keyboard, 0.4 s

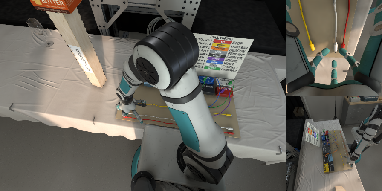R -93 802 317, -2 100 0, -89 -2 -46, 117, tips 0 -118 127, 112 -37 129, 13 18 146, -35 48 146, -21 -7 146. Base. Camera 869, 0 88 47, 100 0 0

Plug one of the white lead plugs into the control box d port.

> d8 f34 w2 j2 x1
